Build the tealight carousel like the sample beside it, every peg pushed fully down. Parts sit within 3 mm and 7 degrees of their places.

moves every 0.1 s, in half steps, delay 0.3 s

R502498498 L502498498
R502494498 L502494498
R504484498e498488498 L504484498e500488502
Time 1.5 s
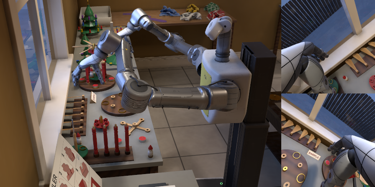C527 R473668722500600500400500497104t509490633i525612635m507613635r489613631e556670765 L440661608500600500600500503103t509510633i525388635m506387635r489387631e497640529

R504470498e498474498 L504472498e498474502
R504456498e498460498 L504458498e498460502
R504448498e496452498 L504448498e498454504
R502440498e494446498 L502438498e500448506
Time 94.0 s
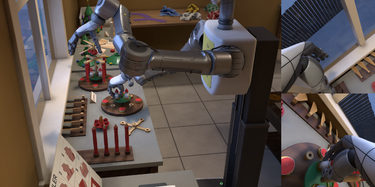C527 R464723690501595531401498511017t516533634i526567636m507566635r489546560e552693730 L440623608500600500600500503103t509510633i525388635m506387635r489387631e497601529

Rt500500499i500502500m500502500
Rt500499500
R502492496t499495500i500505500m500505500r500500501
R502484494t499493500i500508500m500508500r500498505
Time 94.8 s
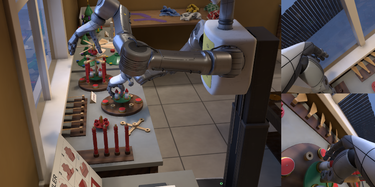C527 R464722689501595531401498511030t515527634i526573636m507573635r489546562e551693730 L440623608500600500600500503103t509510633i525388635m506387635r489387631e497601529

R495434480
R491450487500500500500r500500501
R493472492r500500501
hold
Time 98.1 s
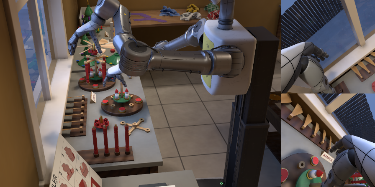C527 R462705684501595531401498511073t509490633i516612634m506547580r489543571e535673739 L440623608500600500600500503103t509510633i525388635m506387635r489387631e497601529

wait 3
R502474500498500500500t501505501i500492502
R504446502496500500500t501508501i500488502e487474509
R507416510494498500500t502510500i500487501
R511400519492498501500t502510500i500489500
R515396537486498501500t502510500i500490500
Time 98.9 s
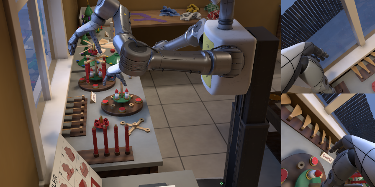C527 R462702684501595530401498511068t509493634i516607635m506547580r489543571e535673739 L440623608500600500600500503103t509510633i525388635m506387635r489387631e497601529

R518402555482500501500t502510500i500490500
R523418575482498501500t502510500i500490500
R528434590482498501500t502510500i500490500
R529452600484498501500t502510500i500490499
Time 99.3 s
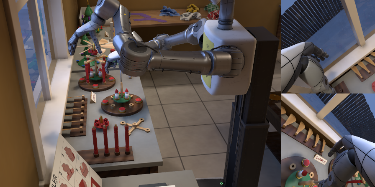C527 R464683690500598522401498510047t511506634i517592636m506547580r489543571e535664745 L440623607500600500600500503103t509510633i525388635m506387635r489387631e497601529

R529464606484500501500t502509500i500495499
R528478608486500501500t501508500i499496500
R526488610486498501500t499499500i500496500
R524498611488498501500t500497500i500501500
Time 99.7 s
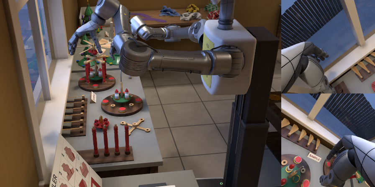C527 R469671708499600510400498509028t513519634i517579635m506547580r489543571e551653759 L440623608500600500600500503103t509510633i525388635m506387635r489387631e497601529

R520504613490500501500t500501500i500499500
R518512613490500501500t500502500i500498500
R516518611490500501500t500508499i500492499m500500499r500500499
R514526609488500501500t500502500i499499500m500500501r500501500
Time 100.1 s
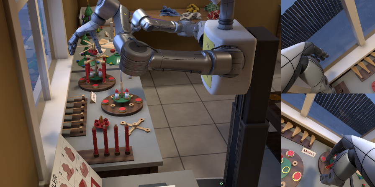C527 R474669731499600500400499508026t514520634i517578635m506547580r489543571e573647767 L440623608500600500600500503103t509510633i525388635m506387635r489387631e497602529

R511532607488500501500t500503500i500498500m500500501r500501500
R513540603490498501500t500499501i500503501r500500501
R513548601490498501500i500502500
R513556595490500501500t500499500
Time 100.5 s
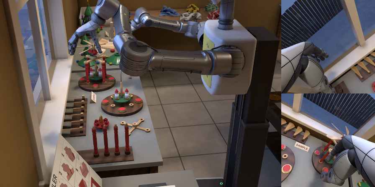C527 R476674754499600490400499507019t514525634i516574635m506547580r489544571e585650767 L440623608500600500600500503103t509510633i525388635m506387635r489387631e497602529

R512564591488500501500
R512572581488500501500
R509582574488500501500
R508590562490498501500
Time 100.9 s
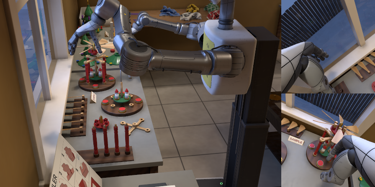C527 R478685774498598482400500506021t514525634i517576635m506547580r489543572e589654766 L440623608500600500600500503103t509510633i525388635m506387635r489387631e497602529

R506596552490498501500
R505600538492500501500
R504598524494500500500
R503580512496500500500
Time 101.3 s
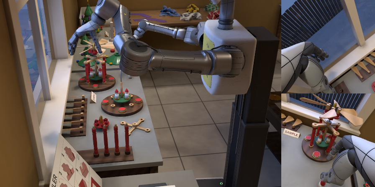C527 R479703789498596472400500505021t514525634i517577635m506547580r489543572e584660764 L440623608500600500600500503103t509510633i525388635m506387635r489387631e497602529

R502556506
R502528500
R504508498
hold
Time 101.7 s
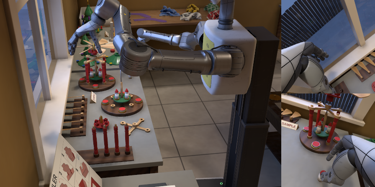C527 R479721794498594467400500505021t514525634i517577635m506547580r489543572e577667760 L440623608500600500600500503103t509510633i525388635m506387635r489387631e497602529

R502496498500500500500
hold
hold
R504516498
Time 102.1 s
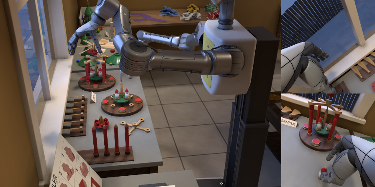C527 R480724794498595468400500505021t514525634i517577635m506547580r489543572e576668759 L440623608500600500600500503103t509510633i525388635m506387635r489387631e497602528

R506538498
R504552498
R502548500
R502540498
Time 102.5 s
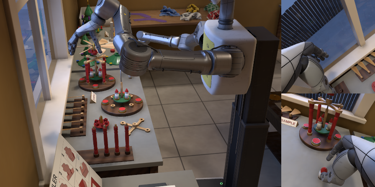C527 R480726794498594467400500504021t514525634i517577635m506547580r489543572e575669759 L440623608500600500600500503103t509510633i525388635m506387635r489387631e497602529

R504528498502500500500
R504514498
hold
hold
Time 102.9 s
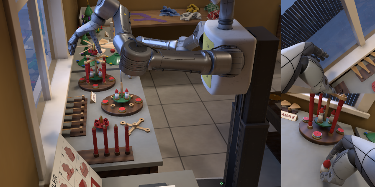C527 R480736794498594467400500505021t514525634i517577635m506547580r489543572e571672756 L440623608500600500600500503103t509510633i525388635m506387635r489387631e497602529

hold
Rt501504500i500497500
Rt501505500i500496500
Rt501505500i500496500
Rt501504500i500496500
Rt501504500i500496500
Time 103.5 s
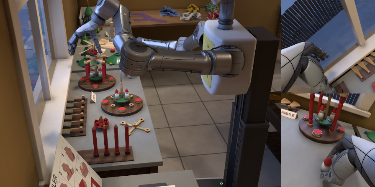C527 R480738794499595468400500505020t514525634i517576635m506547580r489543572e571673755 L440623608500600500600500503103t509510633i525388635m506387635r489387631e497602529

Ri500496500
Rt501503500i500495500
R502498496t500501500i500498500
Rt500505498i500495498m500500499r500500498
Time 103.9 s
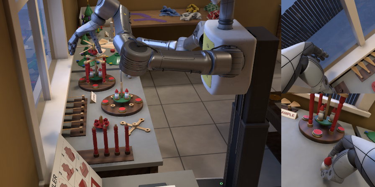C527 R480738794499595468400500505012t515531634i517571635m506547580r489543572e571673755 L440623608500600500600500503103t509510633i525388635m506387635r489387631e497602529

Rt501509497i501491497m500500496r500500497
R502492496t501511497i501490497r500500497
R502482494t500511497m500500497r500500497
R501472480t500510497m500500497r500500497
R499468454t500510497m500500497r500500497
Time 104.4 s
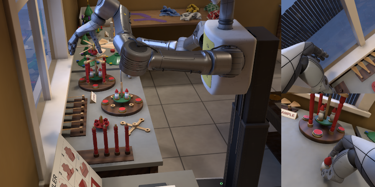C527 R480738794499595468400500505009t516533634i517569635m507547579r489544570e571673755 L440623608500600500600500503103t509510633i525388635m506387635r489387631e497602529

R493466426500498500500t500510497m500500497r500500497
R491468404500494500500t500510498i501490497m500500497r500501497
R489470393500494500500t500510498m500500497r500501497
R488472389500494502500t500510498m500500497r500501497
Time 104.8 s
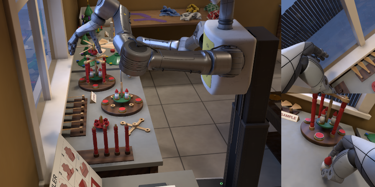C527 R479734790499595468400500505009t516533633i517569635m507547575r489544566e576674756 L440623608500600500600500503103t509510633i525388635m506387635r489387631e497602529

R488472391500494502500t500510497m500500497
R488474391500494500500t500510497m500501497r500501498
R488474391500494500500t500510497r500502499
R488474389498494500500t500510497
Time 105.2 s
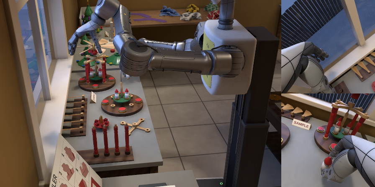C527 R477728769500595469400500501009t516533634i516569635m507547571r489545562e584676755 L440623608500600500600500503103t509510633i525388635m506387635r489387631e497602529

R488476391498494502500t500510497
R488478389500494500500t500510497
R488480389500494500500t500510497
R488480389500494500500t500510497
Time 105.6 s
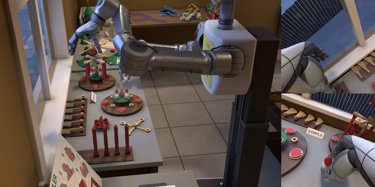C527 R474723747501595470400500497009t516533634i516569635m507548568r489547560e587680753 L440623608500600500600500503103t509510633i525388635m506387635r489387631e497602529

R488486389500494502500t500510497
R489490393500494502500t500510497
R492498408t500510497e468534466
R493506432t500510497e474530470
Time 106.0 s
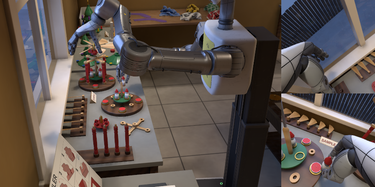C527 R472719725502595470400500493009t516533634i516569635m507548568r489547560e583684750 L440623608500600500600500503103t509510633i525388635m506387635r489387631e497602529

R497510458498498500500t500510497e484522477
R501506480t499510498
Rt499510498
Rt499510497
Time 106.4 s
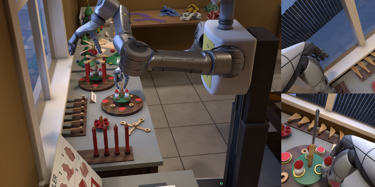C527 R470719706502596470400499491009t516533633i516569635m507548568r489547560e578690744 L440623608500600500600500503103t509510633i525388635m506387635r489387631e497602529

Rt499510497
Rt499510497
Rt499510497
R502498498502496500500t499510497
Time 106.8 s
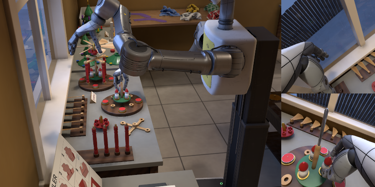C527 R470720704502595470401499490009t516533634i516569635m507548568r489547560e578692742 L440623608500600500600500503103t509510633i525388635m506387635r489387631e497602529

R502498498502488500500t499510497
R500498498500480500500t499510497
R500498500498474500500t499510497
R500498500500470500500t499510497
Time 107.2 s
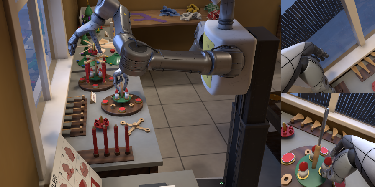C527 R470720704503595470401499488009t516533634i516569635m507548568r489547560e577691742 L440623608500600500600500503103t509510633i525388635m506387635r489387631e497602529

R500498500500466500500t499510497
R500498498500464498500t499510497
R500498498498464498500t499510497
R500496498500464500500t499510497
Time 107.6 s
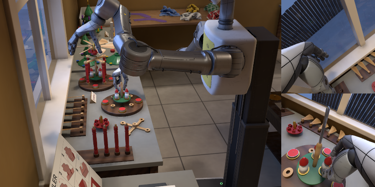C527 R469720704509595471405499469009t516533634i516569635m507548568r489547560e574687746 L440623608500600500600500503103t509510633i525388635m506387635r489387631e497602529

R502498498500464500500t498510497
R502498498500466500500t498510497
R502498498500468498500t498510497
R500498498500472498500t498510497i502490497
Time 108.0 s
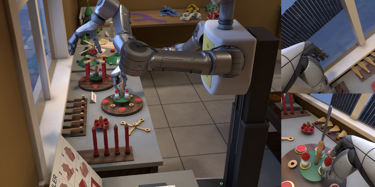C527 R469720704516595474416500446009t516533633i516569635m507548568r489547560e568681749 L440623608500600500600500503103t509510633i525388635m506387635r489387631e497602529

R500498498500478500500t498510497
R502498498500486500500t498510497
Rt498510498
R502502498500498500500t498510498
